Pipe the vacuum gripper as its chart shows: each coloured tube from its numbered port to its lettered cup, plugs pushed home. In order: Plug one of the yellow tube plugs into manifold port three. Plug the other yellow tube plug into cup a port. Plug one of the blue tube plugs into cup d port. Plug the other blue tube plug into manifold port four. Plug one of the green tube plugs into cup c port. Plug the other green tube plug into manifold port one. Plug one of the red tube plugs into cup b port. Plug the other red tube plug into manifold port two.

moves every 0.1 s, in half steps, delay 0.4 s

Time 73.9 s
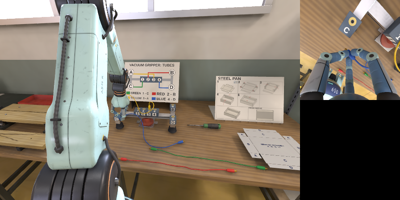C528 R460609412496600509600504502009t500489644i512504646m487504645e466487342

R597486506502494461500
R597488508502494461500i492498496
R595490509500494462500
R597492508500494462500
R594496509500494462500
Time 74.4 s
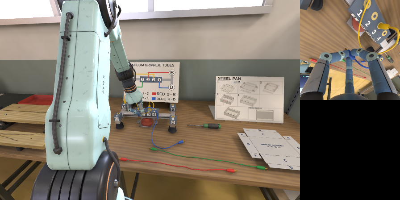C528 R487604414528595510595471508009t500489644i512504646m487504645e468487342

R585500510501494466500
R575504509501494470500
R564506508500496475500
R551510508500498481500i492499496
R539512508502498487500
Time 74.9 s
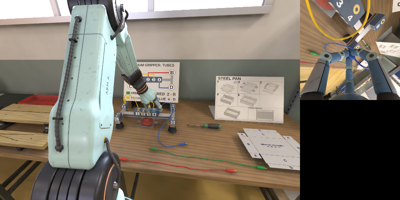C528 R514601416557581513580442513009t500489644i512504646m487504645e472490346

R520508504
R506502500
hold
hold
Rm509498496
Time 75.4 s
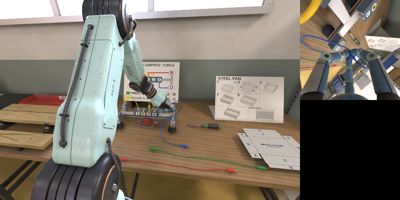C528 R528603418570570515569429514009t500489644i512504645m487504645e475495351

hold
Ri492499497
hold
hold
R503512501t500501499
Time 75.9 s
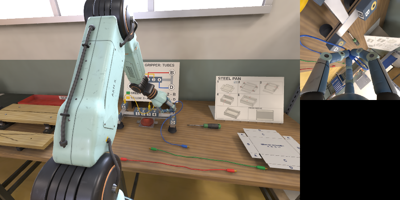C528 R529603418570570515568428514009t500489644i512504645m487504645e475495351

R503524501501500502500
R502524499
R500516500
R500508500i491499496
hold
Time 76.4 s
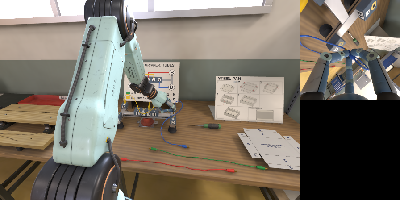C528 R529605418570570515569429514009t500489644i512504646m487504645e476496352

hold
hold
hold
hold
R497502499
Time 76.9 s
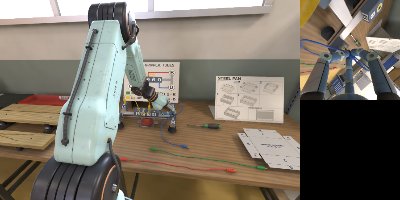C528 R529608418569570516569429514009t500489643i512504646m487504645e476497353

R497504499m509499496
R497506499
R500506500
R502506499t500499500
R502506499
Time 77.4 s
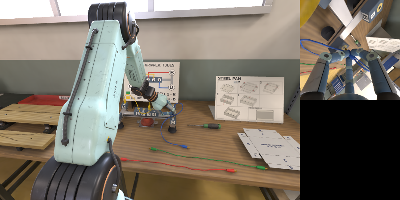C528 R529608418569570516569429514009t500489643i512504646m487504645e476497354

Rt500500501i492498496
Rt500501500m508498497
hold
hold
hold
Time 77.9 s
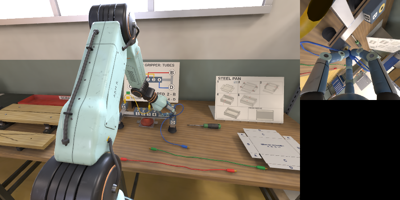C528 R529609418569570516569429514009t500489643i512504646m487504645e476498354

Rt500501499i490497495m510497495
R501500502498500501500
R503500501497500505500m511497495
R503502501497500509500
R501502502494500500500
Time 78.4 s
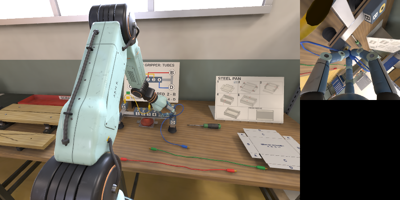C528 R529609418569570516569429514009t500489644i512504645m487504645e476498354

R497506503491500490500
R494508500499500485500i489498495
R497508497513500487500t500501500
R502506493517500501500
R504504494513500515500
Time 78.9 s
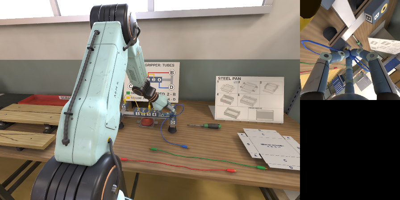C528 R529610418569571512569430517008t500490643i512504645m488504645e476499355

R506502500499500517500
R506502506487500513500
R500504506485498501500i489497495m511498495
R497504503491498490500
R496504501499500492500
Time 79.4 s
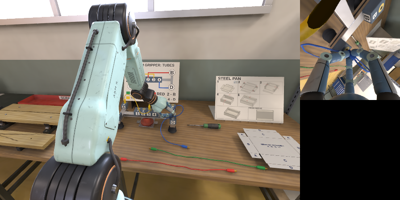C528 R529610418567572518571430511008t500490643i512504645m488504645e477497353

R499504498506500498500
hold
hold
hold
hold
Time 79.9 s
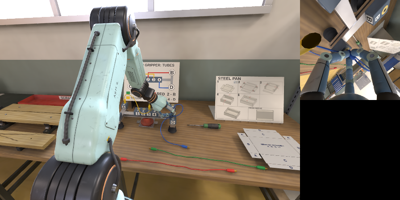C528 R528610418569571515569429515008t500490643i512504645m488505645e476499355

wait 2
Ri494498497m506499497
Ri499500500m501500500
Rt500498500i502501500m498501500
Rt500495500i503502500m497502500
Ri503502500m497502500
hold
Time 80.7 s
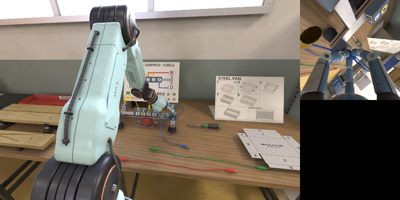C528 R528611418569571515569429515009t500490643i512505645m487505645e476498355

Rt500498501i502502500m498502500
Rt500496502i502503500m498502500
Rt500495503i502503501m498503501
R500498500t500493503
R500498500498500507500t500492504
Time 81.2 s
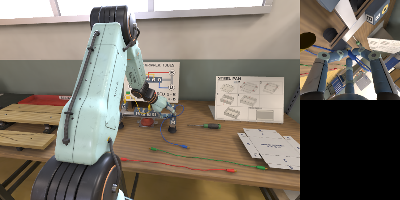C528 R529611418569571515569429515018t500486643i516507646m484507646e476499355

R502496499494500521500t500492503
R504492501493500530500t500492503
R504492501494500532500t500492503
R505492503494500532500
R507492502494500532500
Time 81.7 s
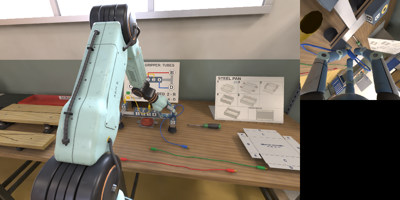C528 R529610418564576514574434516024t500482646i518510647m482510646e478497353

R509494501492500532500t500501500
R507494502492500534500t500504498
R507494502494500532500
R506494500494500532500t500503499
R506496500494500532500
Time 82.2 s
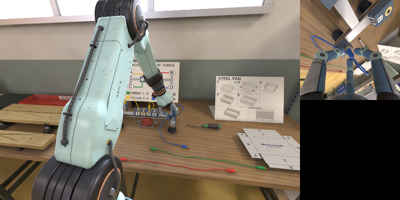C528 R530608418539592508589460520029t500474648i518510647m482510646e484495350

R507496502492500534500
R507498502494500527500
hold
R500500500
hold
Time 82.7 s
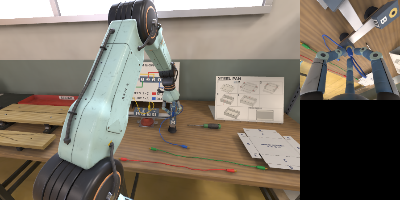C528 R530607418511599502597489522026t500479647i518510647m482510646e492499351

hold
hold
R497500499500498500500
R496502499t500506500i495498500m504498500
hold
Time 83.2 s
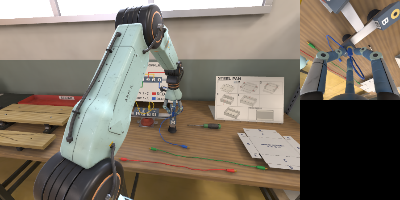C528 R531607418505600501597495522026t500479647i518510647m482510646e494500351

Rt500506500i495498500m504498500
Rt500506500i495497500m504498500
Rt500506500i495497500m504498500
Rt500506500i495497500m505498500
Rt500502499i498499499m502499499
Rt500513492i482490488m517490489
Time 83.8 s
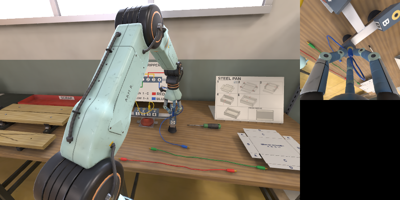C528 R530607418505600501597495523015t500485647i513508647m486508647e494500351

Rt500525482i468481472m531482474
Rt500532474i461477459m539478461
Rt500530476i462478461m538479462
Rt500525482i466482467m536481467
R499504498t500524482i465481466m537481466
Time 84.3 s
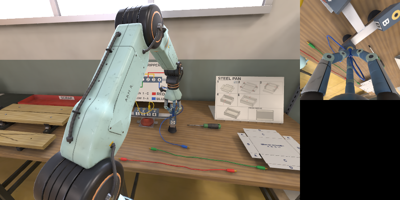C528 R530607418505600501597495523007t500491646i510506646m488506646e494500351

Ri465480465m537481465
R499506498t500524481i464480463m538481464
R499508498
R499510498
R497512499
R497516499
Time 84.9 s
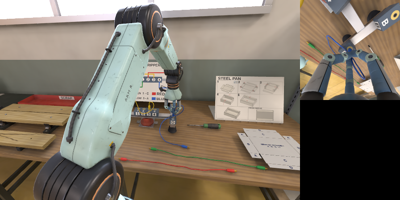C528 R530607418506600501597494523001t500497642i508504645m488504645e493500351

R497522499
R497526499
R497530499
R497532499
R497532499
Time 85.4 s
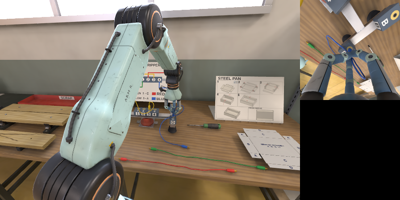C528 R530607419506600502597494523001t500497642i508505645m488505645e493500351

hold
R497522499
R497514499t500522483i465479464m538481465
R497512499t500514490i473484476m530486476
Rt500496500i493495493m511497493
R497510499t500482505i509505501m495506501
